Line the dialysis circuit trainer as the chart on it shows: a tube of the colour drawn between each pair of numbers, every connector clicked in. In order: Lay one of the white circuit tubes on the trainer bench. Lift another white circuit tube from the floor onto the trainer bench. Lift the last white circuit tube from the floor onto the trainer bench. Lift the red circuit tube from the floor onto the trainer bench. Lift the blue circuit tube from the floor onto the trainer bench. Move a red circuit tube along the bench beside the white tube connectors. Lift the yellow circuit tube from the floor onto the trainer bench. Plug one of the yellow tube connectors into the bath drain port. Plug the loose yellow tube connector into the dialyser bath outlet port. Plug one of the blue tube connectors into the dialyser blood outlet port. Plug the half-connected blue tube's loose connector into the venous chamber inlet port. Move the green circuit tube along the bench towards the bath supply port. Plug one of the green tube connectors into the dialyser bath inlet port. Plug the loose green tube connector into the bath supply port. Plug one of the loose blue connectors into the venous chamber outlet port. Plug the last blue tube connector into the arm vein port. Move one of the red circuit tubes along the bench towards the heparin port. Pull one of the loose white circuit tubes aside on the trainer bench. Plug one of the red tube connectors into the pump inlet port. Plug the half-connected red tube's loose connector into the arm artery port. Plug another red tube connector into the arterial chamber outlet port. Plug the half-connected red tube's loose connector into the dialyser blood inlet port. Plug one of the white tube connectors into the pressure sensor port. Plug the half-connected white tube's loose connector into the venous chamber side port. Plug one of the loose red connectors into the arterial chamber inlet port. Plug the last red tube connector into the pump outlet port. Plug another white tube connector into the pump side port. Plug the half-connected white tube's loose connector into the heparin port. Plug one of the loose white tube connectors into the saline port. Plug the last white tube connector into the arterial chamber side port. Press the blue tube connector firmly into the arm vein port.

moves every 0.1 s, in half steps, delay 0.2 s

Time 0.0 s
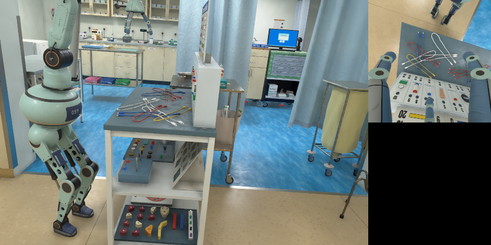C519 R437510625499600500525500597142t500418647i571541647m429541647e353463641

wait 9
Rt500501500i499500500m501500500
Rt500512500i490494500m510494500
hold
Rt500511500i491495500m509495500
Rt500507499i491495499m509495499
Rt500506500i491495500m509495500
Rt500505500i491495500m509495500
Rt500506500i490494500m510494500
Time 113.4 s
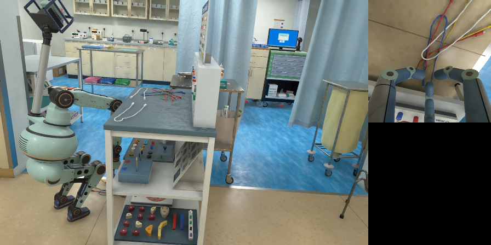C519 R384798732502600498525502597020t500482633i516509632m484509632e380650735

R498550482501502498500
R498538486
R500526490
R499514494
R500504497
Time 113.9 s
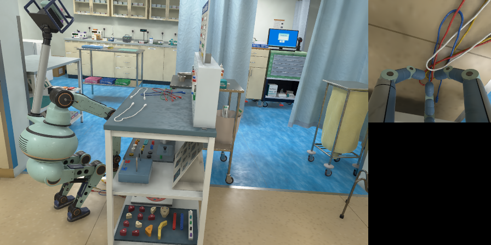C519 R383812727502600498527502596020t500482633i516509632m484509632e378663729

hold
hold
R497506500500504500500
R496512502500508500500
R493522503500514500500
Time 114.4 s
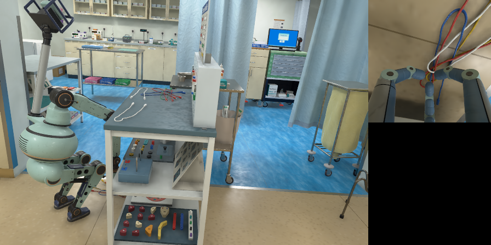C519 R384813727502600498527502596020t500482633i516509632m484509632e378663729

R493532503500516500500
R493538503501518498500
R496538502501516498500
R497536500500512500500
R499532502500508500500
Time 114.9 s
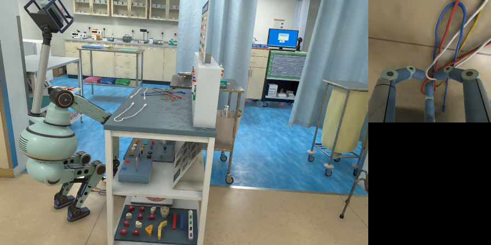C519 R382822727502600498542501591020t500482633i516509632m484509632e373672726

R499528502
R499522502501502498500
R498518499
R500512500
R500506500
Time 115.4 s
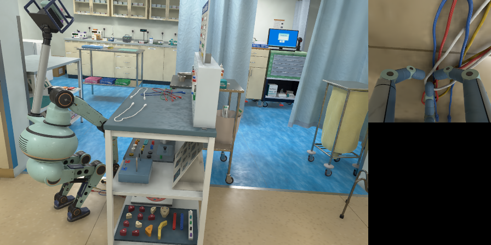C519 R382829728502600498545501589020t500482633i516509632m484509632e369680722

Rm500501500
hold
hold
Rt500504499i497499500m503499500
Rt500505499i496498500m504498500
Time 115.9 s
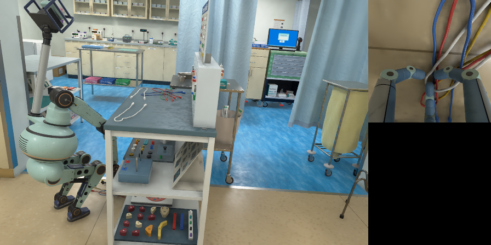C519 R382830728502600498545501589021t500482633i516509632m484509632e368681721

Rt500505500m504497500
Rt500504500i496498500m504497500
Rt500504500i496498500m504497500
Rt500504500i496498500m504498500
Rt500504500i495497500m505498500
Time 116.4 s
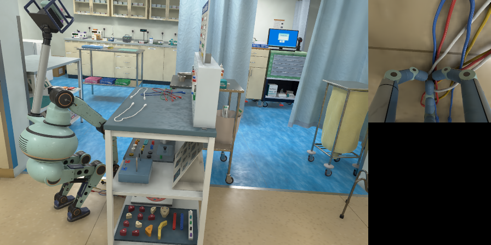C519 R382830728502600498545501589011t500488632i512507633m488506633e368681721

Rt500504501i495497500m505498500
Rt500505500i495497499m505497499
Rt500505500i495497499m505497499
Rt500506499i494497499m505497499
Rt500506499m506496499
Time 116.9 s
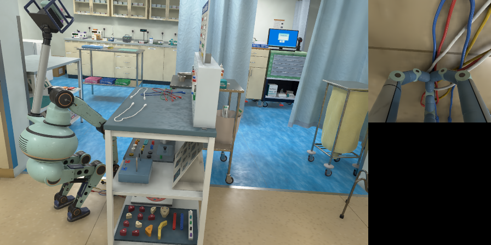C519 R382830728502600498545501589000t500493634i507504634m493504634e368681721

Rt500506498i494496498m507496498
Rt500504497i495497496m504497496
Rt500507494i491495493m508494492
Rt500511492i487492489m512492489
Rt500513491i485491487m515490487
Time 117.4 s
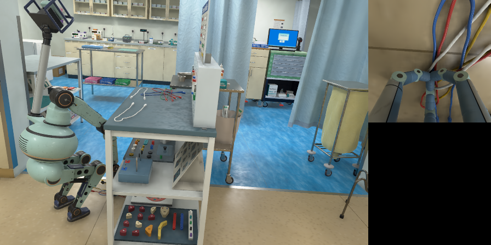C519 R382830728502600498545501589000t500494635i507504635m494505635e368681722

Rt500512492
hold
R500496500t500511492
R502492501
R503484502
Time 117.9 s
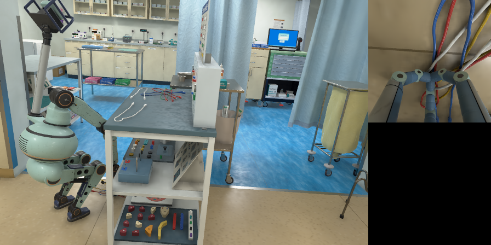C519 R382829728502600498545501589000t500496634i506505635m495505635e368681722

R503476502
R502482501
R500492500
hold
hold
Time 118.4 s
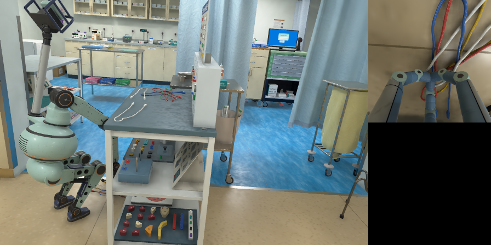C519 R382825728502600498545501589000t500496634i506505635m495505635e371676724

hold
Rt500502498i496496497m504496497
hold
Rt500501498i497498497m502497497
hold
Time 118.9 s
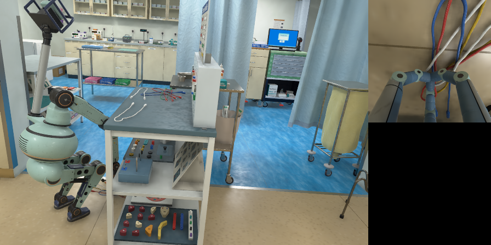C519 R382825728502600498545501589000t500494635i507504635m494504635e371676724

Rm504498496
Rt500503497i495497496m505497496
Rm505497496
Ri494497496
Ri495498496
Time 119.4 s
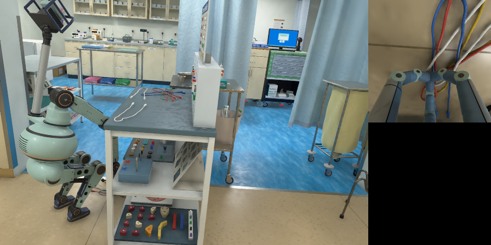C519 R382825728502600498545501589000t500493634i507504634m494504634e371676724

R503492500t500499498i499500497m501500497
R504484498t500491499i506504498m494504498
R510478493t500487501i509506499m490506499
R515476489t500489500i509506500
R518476488498500499500
R518480488t500499499
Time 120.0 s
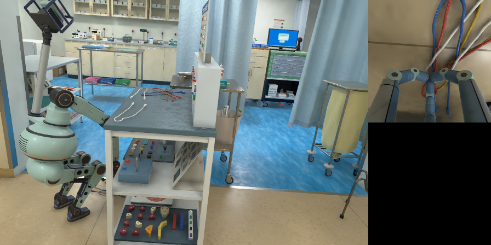C519 R384821727503600498545501589014t500484633i512508632m488508632e375671725

R515486489i501500500m499500500
R512492494
Rt500501500i499499500m500499499
R502500497
R501500498m500499500
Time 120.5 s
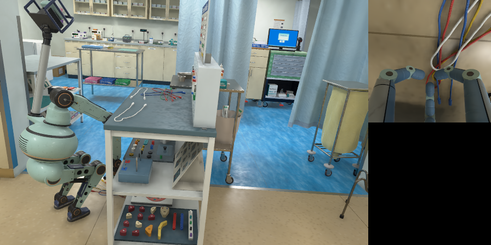C519 R388817725503600497545501589022t500481632i517510633m484510633e378668725

hold
R499500502
R497502508500502500500
R497504515500506500500
R496508527502510501500
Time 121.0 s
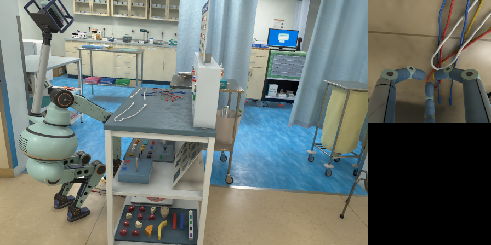C519 R387818725503600497546501589021t500482632i516509633m484509633e377668725

R495512535502516501500
R491516537502520501500
R492520536502524501500
R494524530503526500500
R497524522503524500500
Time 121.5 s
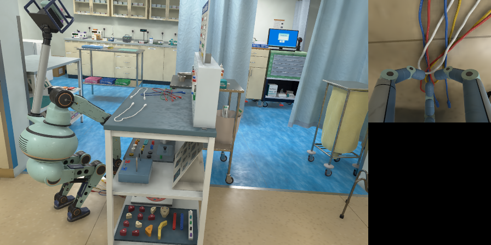C519 R386821733502600498557501582021t500482632i516509633m484509633e374671726

R497522515500518500500
R496520509500512500500
R498520506
R500518503
R500514500
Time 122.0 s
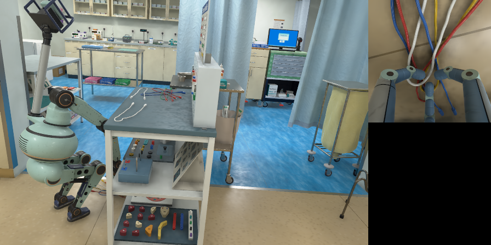C519 R385827737501600498570500571021t500482632i516509633m484509633e366681724

R500510500
hold
hold
hold
Rt500503500i497498500m503498500
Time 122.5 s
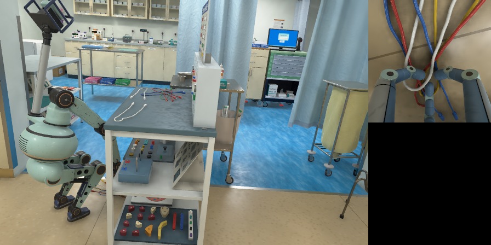C519 R385829737501600498570500571021t500482632i516509633m484509633e364684722

Rt500504500i496497500m505498500
Rt500504500i496497500m505498500
Rt500504500i496497500m505498500
Rt500504500i496497500m505497500
Rt500504500i496498500m505497500
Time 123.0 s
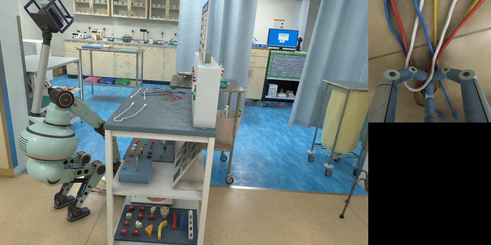C519 R385829737501600498570500571011t500486632i512507633m489507633e364683722

Rt500504500i495498500m505497500
Rt500505500i495497499m505497499
Rt500505500i495497499m505497499
Rt500500499m506496499
Rt500503497i495497496m505497496
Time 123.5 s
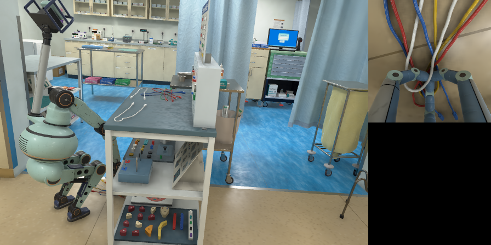C519 R385829737501600498570500571003t500490634i509505635m493505634e364683722

Rt500507495i490494492m509494492
Rt500511494i487492489m511493489
Rt500510494m511493490
hold
hold
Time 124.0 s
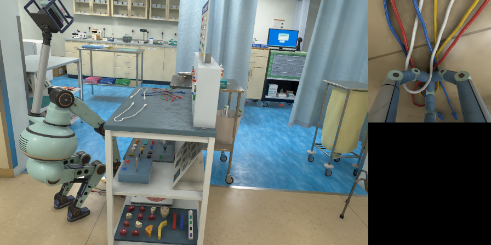C519 R385829737501600498570500571000t500491632i506505633m496504633e364683722

hold
hold
hold
hold
hold
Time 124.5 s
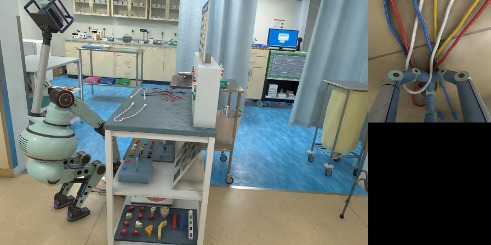C519 R385829737501600498570500571000t500491632i507505633m496504633e364683722

R502496501
R502490501
R503482502
R503476502
R503482502
R500492500
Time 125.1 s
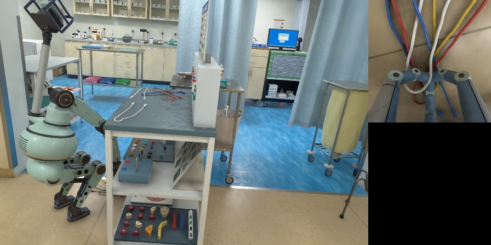C519 R385827738502600498570500571000t500491632i507505633m496504633e367679725

hold
hold
hold
hold
hold
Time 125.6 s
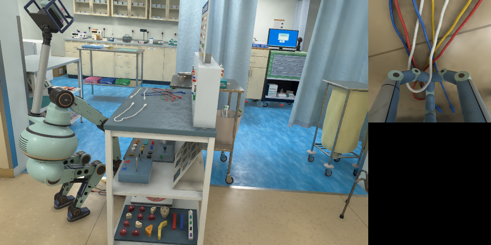C519 R386825738501600498570500571000t500491632i507505633m496504633e368678726

hold
hold
hold
hold
hold
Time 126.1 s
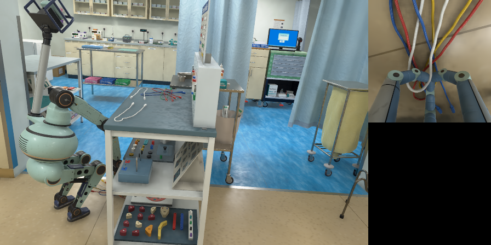C519 R385825738501600498570500571000t500491632i507505633m496504633e368678726

hold
hold
hold
hold
hold
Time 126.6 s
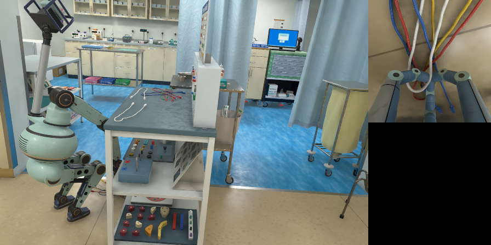C519 R385825738501600498570500571000t500491632i507505633m496504633e368678726

hold
R500496500
R500492500
R501488498
R501484498
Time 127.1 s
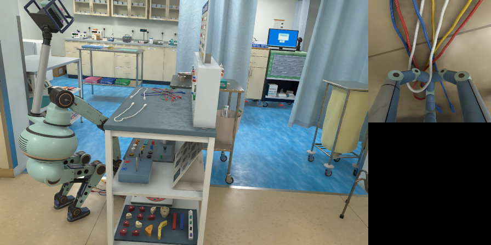C519 R385824738501600498570500571000t500491632i507505633m496504633e369677726

R500480497
R498476499
R500472500
R498470499
R500466497
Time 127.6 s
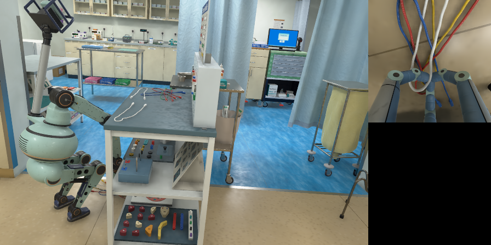C519 R385818738502600499570500571000t500491632i507505633m496504633e372670730

R500462500
R497458500500498500500
R497452500500496500500
R496450502
R498448503499496502500
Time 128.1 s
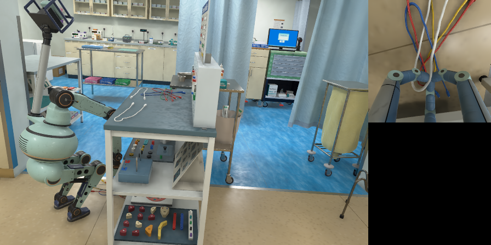C519 R385807737502600499569500572000t500491632i507505633m496504633e377658734

R497448505499496502500
R497448505500496500500
R495448507500494500500
R497448508499494502500
R497450508499494502500
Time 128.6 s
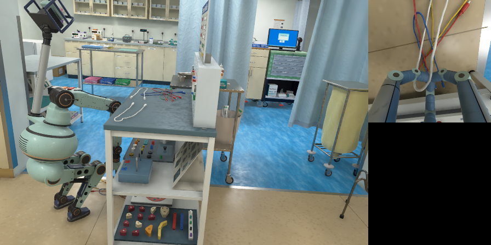C519 R384793739502600499566499575000t500491632i507505633m496504633e380643739

R496450509499492502500
R495448511500492500500
R495448511500492500500
R495450511500492503500
R495450511500492503500
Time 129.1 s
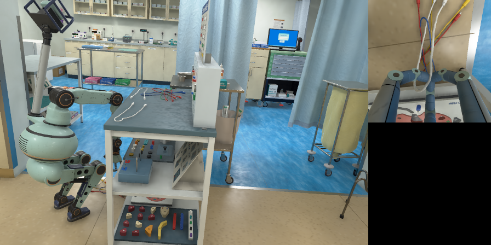C519 R383779741502600499561500579000t500491632i507505633m496504633e380629742

R496448512500492500500
R495448514500492500500
R495450514499490502500
R494450513499490502500
R494450515500492500500
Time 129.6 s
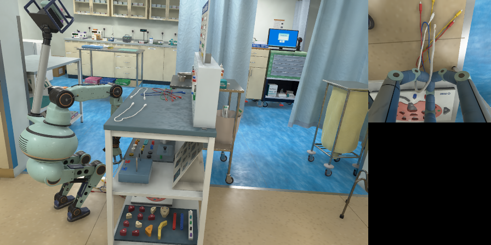C519 R381765744501600499554500584000t500491632i507505633m496504632e379615744

R496450517500490500500
R495450514500490503500
R495448514500490503500
R494450515500490500500
R494450515500490500500
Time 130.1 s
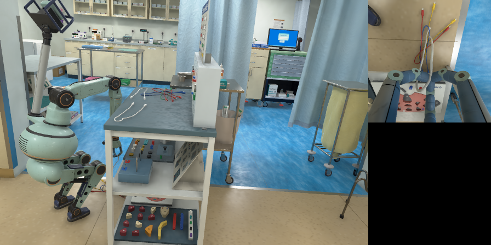C519 R380751748500600500546500589000t500491632i507505633m496504632e376601744

R494450515500490500500
R496450517500490500500
R497452515499492502500
R497452515499492502500
R497454515500492500500
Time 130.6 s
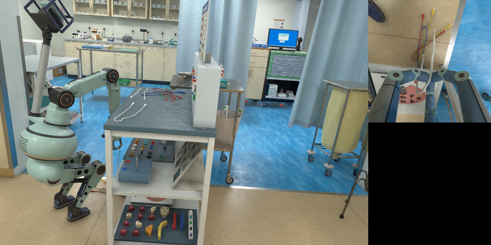C519 R379737752500600500538500592000t500491632i506505633m496504632e372588743

R496460512500492500500
R499466512502492501500
R499470509
R498474506499496502500
R498478506
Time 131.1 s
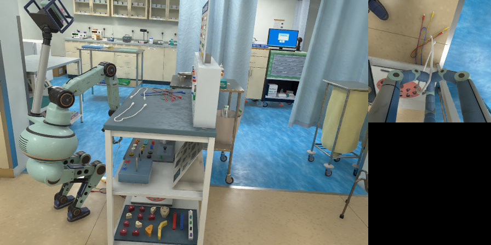C519 R378727756499600501532499595000t500491632i506505633m496504632e368579741

R499484504500498500500
R501488506500498500500
R500494503500498500500
hold
hold
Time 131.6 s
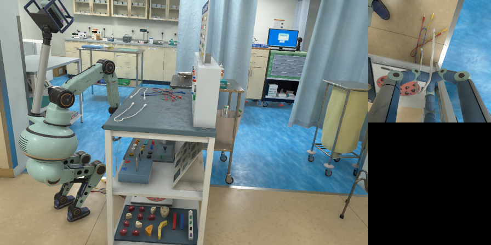C519 R378723757499600501530500596000t500491632i506505633m496504632e367575740

hold
hold
hold
hold
hold
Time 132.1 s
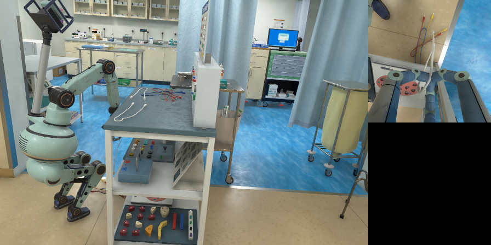C519 R378723757499600501530500596000t500491632i506505633m496504632e367575740

hold
hold
hold
hold
hold
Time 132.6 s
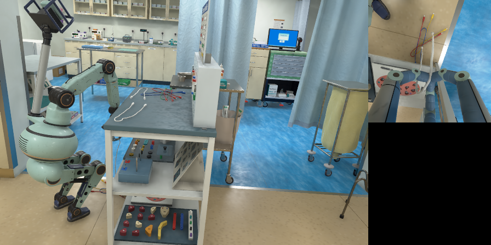C519 R378723757499600501530500596000t500491632i506505633m496504632e367575740

hold
hold
hold
hold
hold
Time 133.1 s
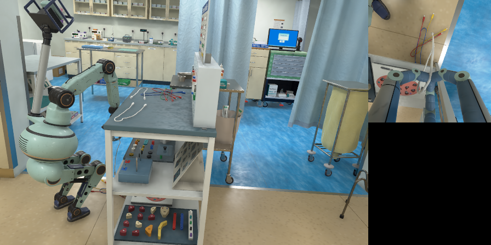C519 R378723757499600501530500596000t500491632i506505633m496504632e367575740

hold
hold
hold
hold
hold
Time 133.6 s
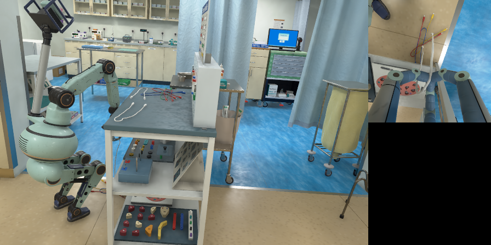C519 R378723757499600501530500596000t500491632i506505633m496504632e367575740

hold
hold
hold
hold
hold
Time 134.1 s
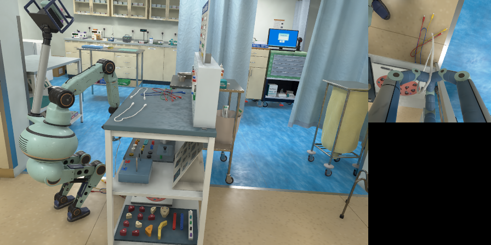C519 R378723757499600501530500596000t500491632i506505633m496504632e367575740

hold
hold
hold
hold
hold
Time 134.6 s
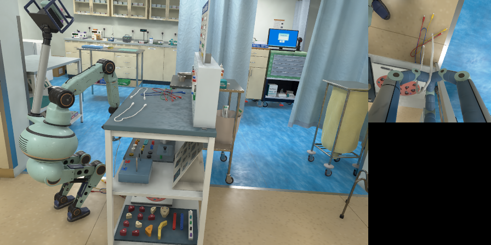C519 R378723757499600501530500596000t500491632i506505633m496504632e367575740

hold
hold
hold
hold
hold
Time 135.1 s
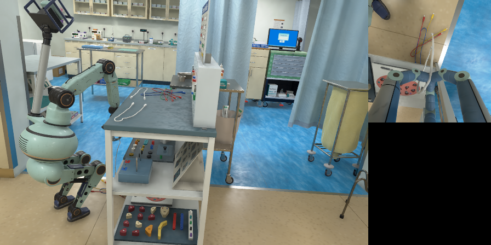C519 R378723757499600501530500596000t500491632i506505633m496504632e367575740

hold
hold
hold
hold
hold
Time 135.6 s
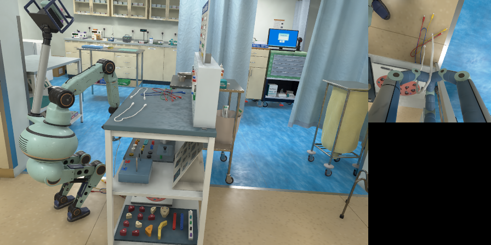C519 R378723757499600501530500596000t500491632i506505633m496504632e367575740

hold
hold
hold
R499492502
R497482505500498500500
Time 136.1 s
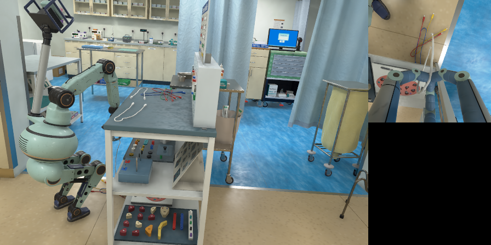C519 R378723757499600501530500596000t500491632i506505633m496504632e367575740

R495474507
R495468507503496500500
R494460508503496500500
R492454511503494500500
R489448512503494500500
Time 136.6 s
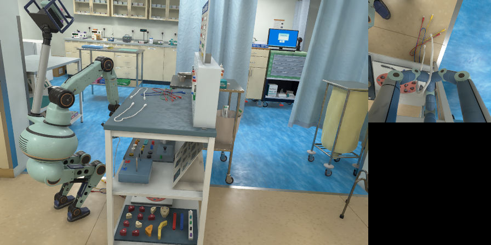C519 R377715758500600502527498596000t500491632i506505633m496504632e364569738

R490442510503494500500
R489434512503494500500
R488424514503492500500
R488418514504492498500
R488410514505490496500
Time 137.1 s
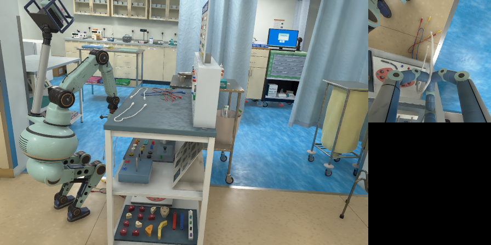C519 R374699762500600505521495598000t500491632i506505633m496504632e356555731

R485404514507490497500
R487398515507490497500
R487388515508490496500
R488386514508490496500
R488382514508488496500
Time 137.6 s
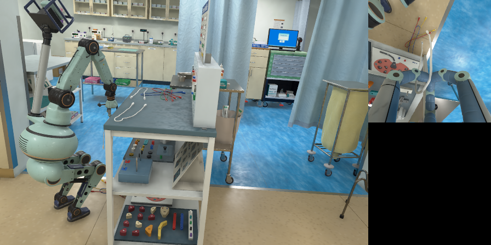C519 R370671766504599512512488599000t500491632i506505633m496504632e343538714

R489380512511488495500
R490380510512490494500
R493380510510490493500
R494378508510490493500
R498378506512490494500
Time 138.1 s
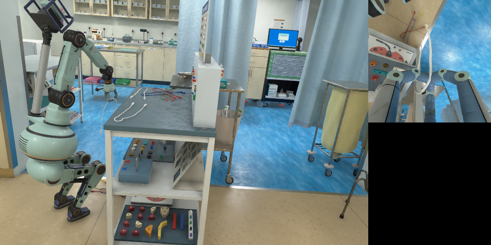C519 R368639769508597522500478597000t500491632i506505633m496504632e330527692

R499378504513490492500
R500380503511492491500
R503378502513492489500
R506380502513492489500
R510378500513494489500
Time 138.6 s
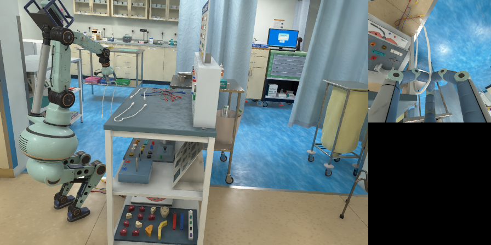C519 R368606771513593534490467594000t500491632i506505633m496504632e320525675

R514380498514494488500
R518380496515496486500
R522380493513498485500
R527382490513500485500
R533386489513500482500
